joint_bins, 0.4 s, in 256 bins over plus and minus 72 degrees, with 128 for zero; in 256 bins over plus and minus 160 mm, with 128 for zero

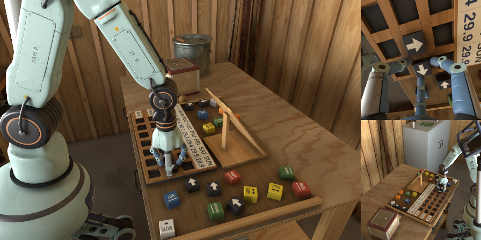R joints 12 10 134 5 26 29, 306 -67 50, 0 0 -100, 71 -71 0, 47, tips 0 -32 147, 27 15 147, -27 16 146. Torso joints 211. Base. Camera 200 -645 586, 21 82 -53, 96 -27 -4

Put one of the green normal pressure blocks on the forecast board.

136 123 120 129 141 129 89 128 126 128 130 130 128 126 129 128 128 128 128 128
